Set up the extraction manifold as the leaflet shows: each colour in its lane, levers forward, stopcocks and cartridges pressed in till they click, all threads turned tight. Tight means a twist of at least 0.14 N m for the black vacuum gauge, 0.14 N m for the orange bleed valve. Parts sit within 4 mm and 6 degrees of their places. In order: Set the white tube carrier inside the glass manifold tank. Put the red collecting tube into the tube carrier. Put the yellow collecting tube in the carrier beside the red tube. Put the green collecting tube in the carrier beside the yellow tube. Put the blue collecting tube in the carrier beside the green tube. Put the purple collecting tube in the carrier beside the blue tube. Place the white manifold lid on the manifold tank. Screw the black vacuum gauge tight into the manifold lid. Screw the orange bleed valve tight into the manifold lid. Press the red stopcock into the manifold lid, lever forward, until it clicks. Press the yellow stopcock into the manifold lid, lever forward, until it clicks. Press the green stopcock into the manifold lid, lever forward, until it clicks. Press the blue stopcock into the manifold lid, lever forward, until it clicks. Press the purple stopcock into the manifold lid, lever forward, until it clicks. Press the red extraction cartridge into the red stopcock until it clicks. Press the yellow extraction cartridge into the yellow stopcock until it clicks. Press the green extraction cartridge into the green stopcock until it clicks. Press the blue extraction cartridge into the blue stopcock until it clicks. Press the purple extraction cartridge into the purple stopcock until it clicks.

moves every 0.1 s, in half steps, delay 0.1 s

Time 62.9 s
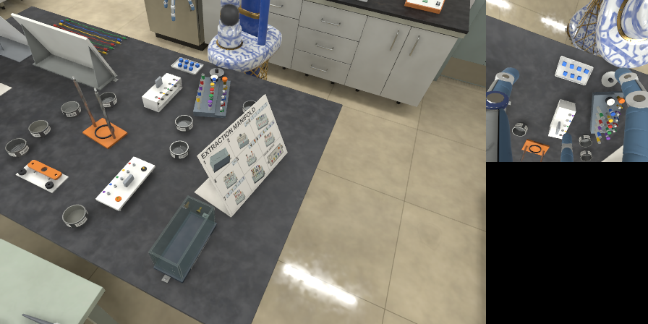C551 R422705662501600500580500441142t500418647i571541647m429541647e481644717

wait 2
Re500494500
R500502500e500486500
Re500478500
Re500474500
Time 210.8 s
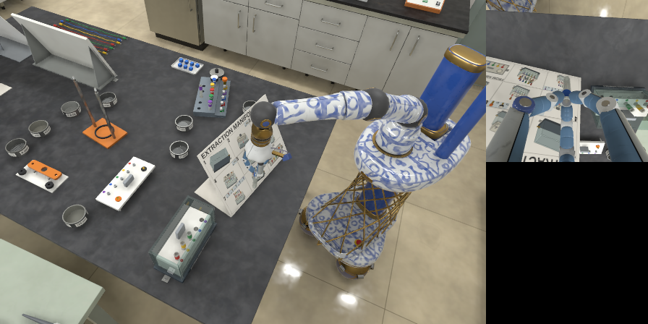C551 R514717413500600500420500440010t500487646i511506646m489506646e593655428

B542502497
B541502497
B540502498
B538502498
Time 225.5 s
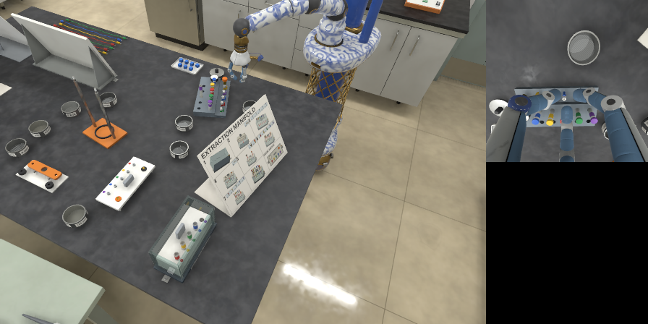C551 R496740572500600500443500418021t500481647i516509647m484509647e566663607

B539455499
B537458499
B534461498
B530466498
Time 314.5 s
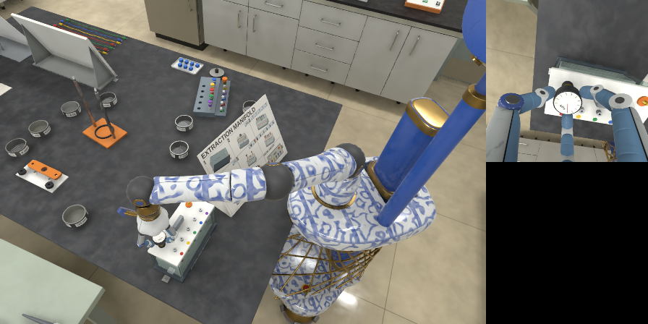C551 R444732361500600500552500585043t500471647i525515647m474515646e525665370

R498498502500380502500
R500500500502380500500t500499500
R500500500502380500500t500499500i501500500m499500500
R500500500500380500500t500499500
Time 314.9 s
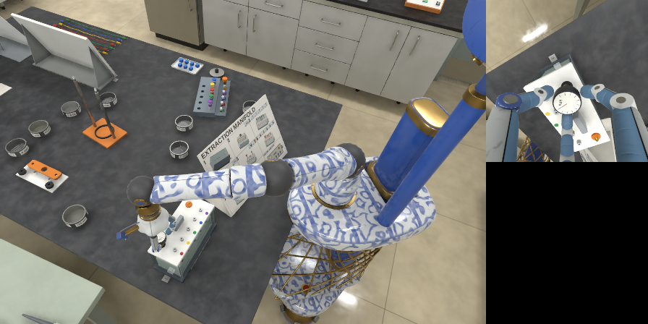C551 R444732361500600500466500594045t500469647i527516647m474516646e524663372

R500498500500380500500
R500498500502380500500
R500500500502380500500e497496507
R500500500500380500500
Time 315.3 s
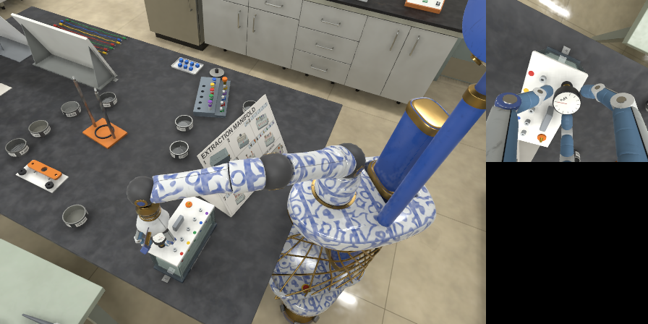C551 R444732361500600500405500532047t500469647i527515647m473516646e524661374

R502500500500380500500
R502498502502380500500
R500498502502380500500
R500500500502380500500
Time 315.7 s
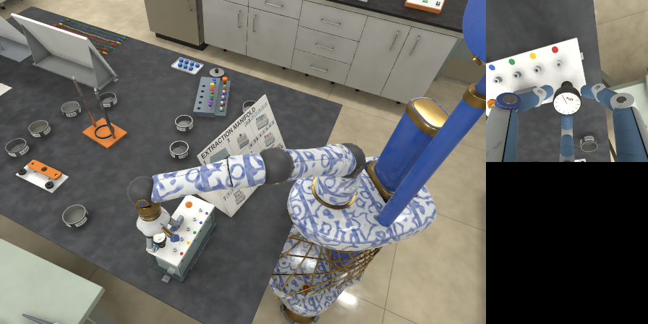C551 R444732361500600500416500446047t500469647i527515647m473516646e523659377

R500500500500380500500e496496509
R500498500500380498500
R500500500502380500500
R500500500502380500500
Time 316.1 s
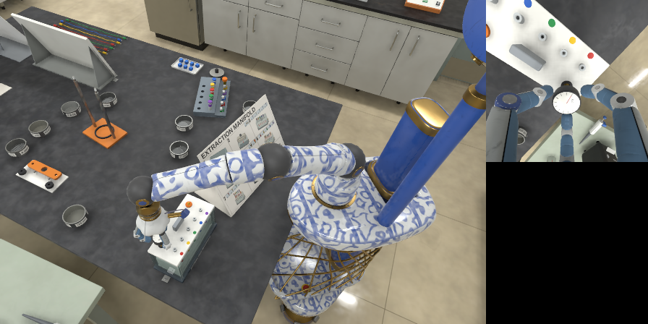C551 R444732361500600500490500400047t500469647i527515647m473516646e523658380

R502498500502380500500
R500498500500380500500
R500498500500390500500
R500500502500430500500
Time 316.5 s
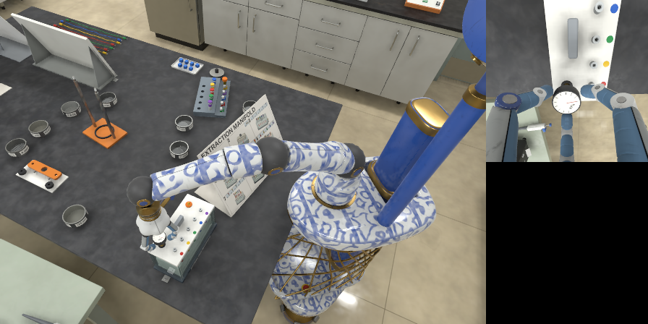C551 R444732361500600500570500428047t500469647i527515647m473516646e521657384

R500500500
hold
hold
Rt500503500i497498500m502499500
R500500502500504500500t500505500i495497500m504498500
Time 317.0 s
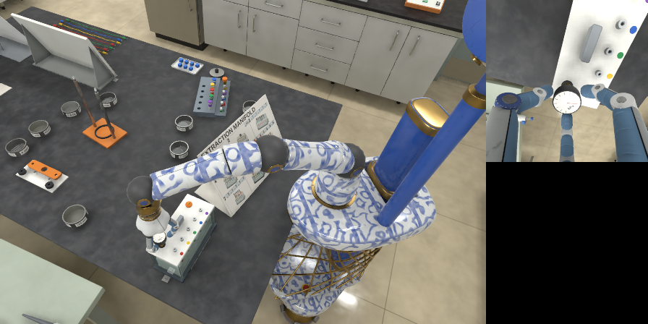C551 R444732361500600500577500437046t500469647i527515647m473516646e521657384

R500500500500506500500t500505500
R500500500500512500500t500504500i496498500m504498500
R500500500500548500500t500504499i494497498m504498499
R502500500500586500500t500512495i484492493m513492494e506504480
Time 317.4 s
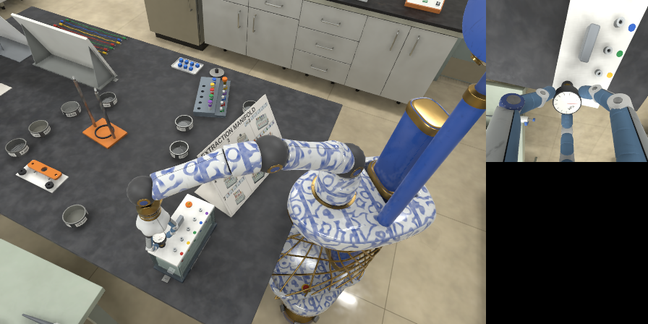C551 R444732361500600500571500430039t500473647i524513647m476514647e521657384

R502500500500604500500t500519492i476487487m521487489
R500500498498608500500t500519492i476487487m522487488
R500498500498610500500t500517492i478488488m521488489
R500498500500610500500i478489489m519488490
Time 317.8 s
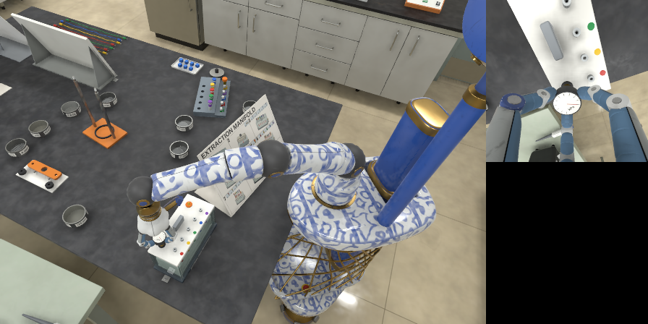C551 R444732361500600500502500400035t500475646i522512646m478513646e523658380

R500498500500608500500t500516493i479489489
R500498500498608500500i478489489
R500498500498608500500t500517492i478488488m520488489
R500498500500610500500i477488488e504510481
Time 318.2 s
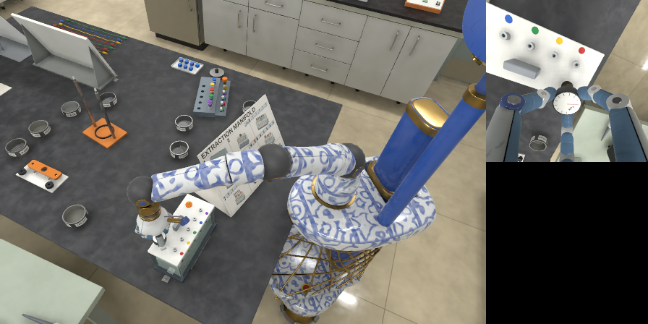C551 R444732361500600500429500430035t500474646i522512646m478513646e523659378

R500498500500610500500
R500498500500608500500t500518492i476488487m521487488
R500498500498608500500i476487487m522487488
R500498500498608500500m522486488
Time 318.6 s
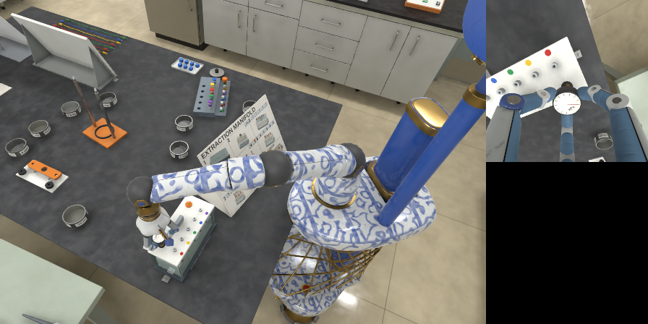C551 R444732361501600500400501504035t500475646i522512646m478513646e524661375

R500498500500608500500
R500498500500610500500
R500498500500610500500e505512487
R500498500500604500500
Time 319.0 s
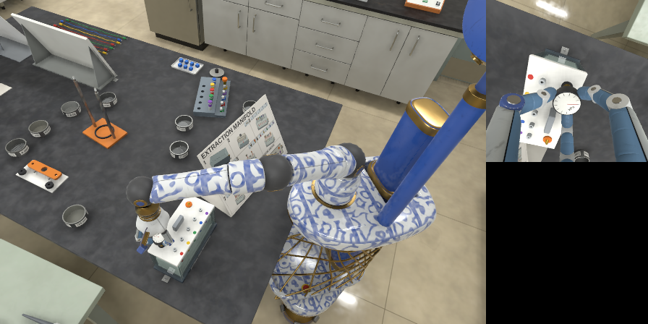C551 R444732361500600500434501575035t500475646i522512646m478513646e524663372

R500498500500584500500
R500498500500562502500
R500498500500552502500
R502498500498550500500t500513495i482492492m515490493
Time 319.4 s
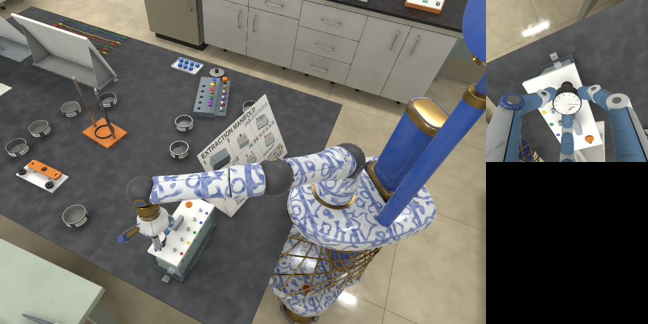C551 R443732361500600500486500599035t500475646i523512646m478514646e524664371

R502498500498550500500t500514494i479491490m516488491
R500498500500548500500t500516493i476491488m518486490
R500498500500536500500t500518492i473490486m519484488
R500500500500496500500i472490486m519482488
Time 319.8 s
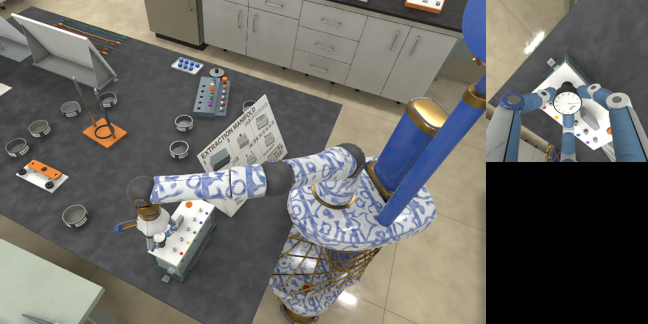C551 R443733361500600500521500598035t500475646i524511646m479515645e525665370

Ri472491486
hold
hold
hold
R502498500500512500500
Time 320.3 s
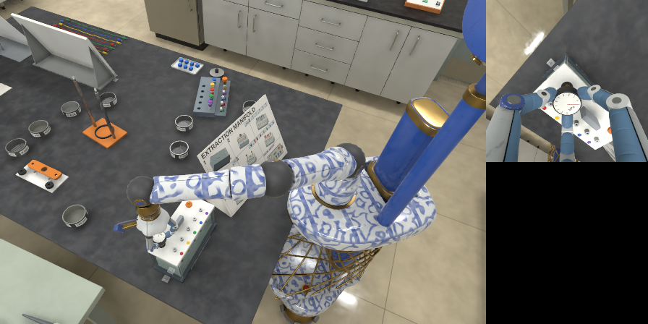C551 R443733361500600500516500599035t500475646i522512646m478514645e524664371

R504498497500526500500
R504498497500530500500
R502498498500528500500
R500500500500496500500t500518492i471493486m518481488
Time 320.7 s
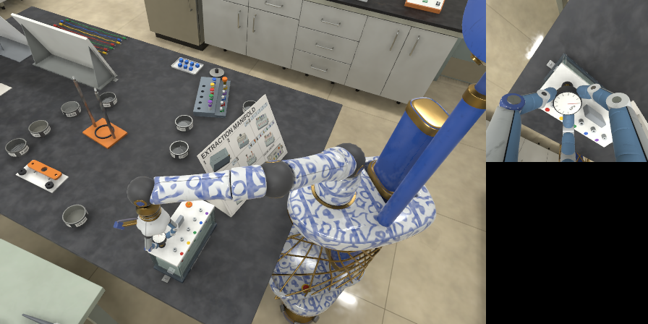C551 R444733361500600500532500595035t500475646i524510646m480516645e525665370

hold
Rm518479488
hold
hold
R502498500500496500500t500514494i479492490m515484491
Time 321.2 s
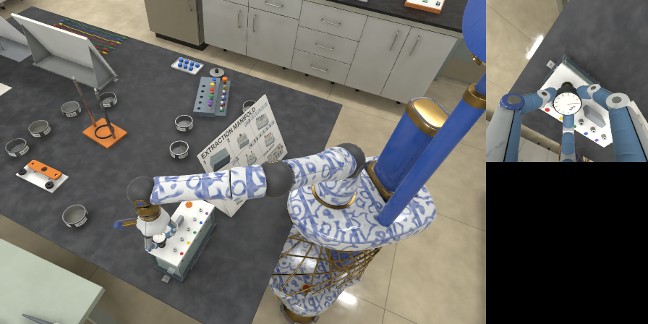C551 R444733361500600500527500596035t500475646i523511646m479515645e525664370

R502498500500492500500t500505499i492498498m505494498
R502498500500492500500t500499500i501500500m500501500
R502498500500492500500t500499500i501501500m499501500
R502498500500490500500t500499500i501501500m499501500
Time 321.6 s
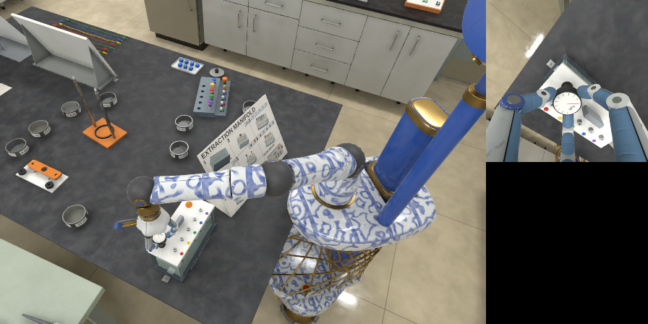C551 R444732361500600500522500598038t500473646i525512647m477516646e525664370

R500494500500492500500t500498500i501501500m498501500
R500476500500496500500t500497499i502500499
R500460502500496500500t500502500i498501499m500497500
R500458502500480500500t500505499i492498498m504495499
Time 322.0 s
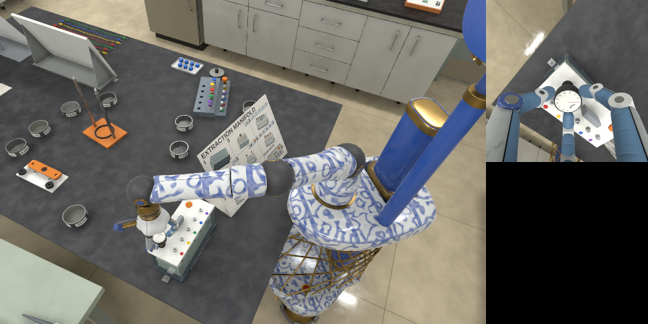C551 R444729361500600500517500598043t500471646i526513647m476517646e525662371

R500466500500460500500t500514495i481491492m516489493
R500480500500446500500t500500501i499500501m501499501
R500492502502438500500t500505499i494497498m506496498
R500498500502440500500t500494503i508504504m493504504
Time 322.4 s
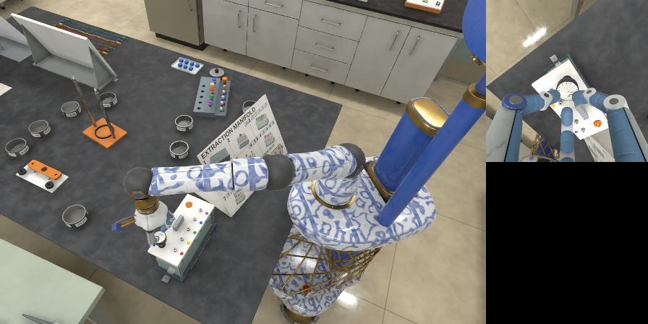C551 R444723361500600500486500599024t500478645i516510644m483510644e525660374

R500500500500448500500m495503502
R500500500500470500500
R500498500500490500500
Ri501501500
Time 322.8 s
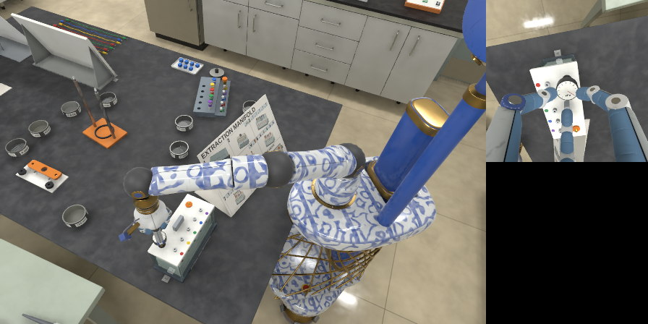C551 R444723361500600500456500590034t500475646i522512647m478513646e524660374

hold
hold
B497499500
B493497500
B488494500
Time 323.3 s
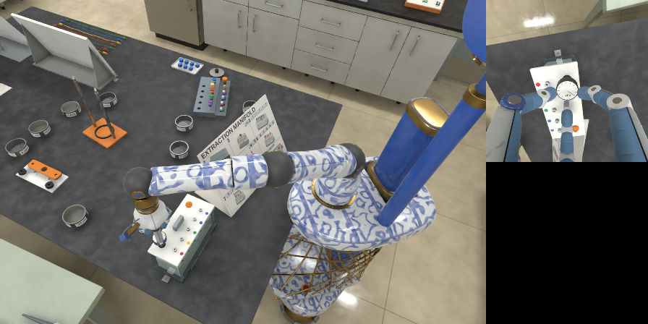C551 R444723361500600500456500590035t500474647i522513647m478513646e526660375

B483492501
B477489501
B472487501
B468485501
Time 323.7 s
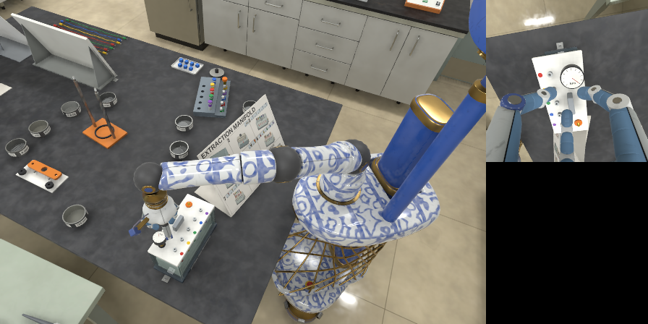C551 R452723367500600500456500590035t500474647i522513647m478513646e534660382

B464483501
B459481501
B455479502
B451478502
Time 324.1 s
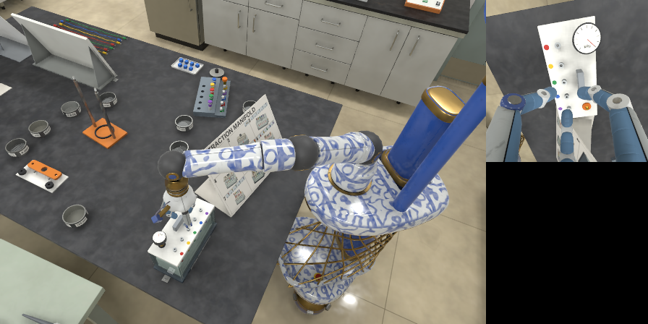C551 R466723378500600500456500590035t500474647i522513647m478513646e548660394

B448476502
B446475502
B443473502
B441472501
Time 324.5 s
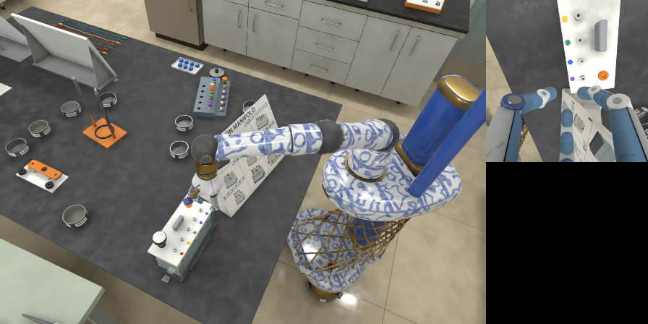C551 R485723393500600500455500590035t500474647i522513647m478513646e568660409

B439472502
B437471502
B436470502
B436470502
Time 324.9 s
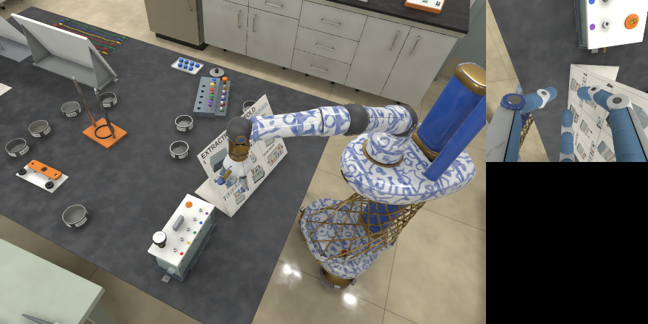C551 R508723411500600500455500589035t500474647i522513647m478513646e591660428

B437471502
B437471502
B438471502
B439471502
